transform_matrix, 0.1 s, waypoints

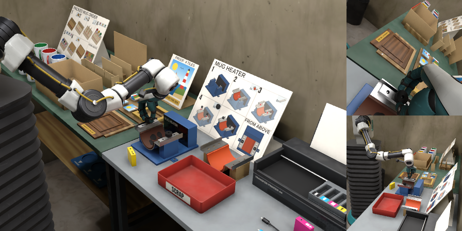R 452 -397 112, 0 -1 -100, 29 96 -1, 19, tips 14 31 123, 24 65 125, 6 64 124, -10 43 56, -22 41 51. Base. Camera -768 -1303 952, 74 48 -48, 54 -84 0
matrix: -0.958 0.287 0.002 0.452 0.287 0.958 -0.008 -0.397 -0.005 -0.007 -1.000 0.112; gripper: 0.019; thumb: 0.014 0.031 0.123; index: 0.024 0.065 0.125; middle: 0.006 0.064 0.124; ring: -0.010 0.043 0.056; little: -0.022 0.041 0.051
base: 0.000 0.000 0.000

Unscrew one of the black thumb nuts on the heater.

matrix: -0.998 -0.058 -0.002 0.453 -0.058 0.998 0.000 -0.395 0.002 0.000 -1.000 0.112; gripper: 0.006; thumb: 0.014 0.029 0.124; index: 0.024 0.066 0.125; middle: 0.006 0.065 0.124; little: -0.021 0.041 0.052
base: 0.000 0.001 0.001
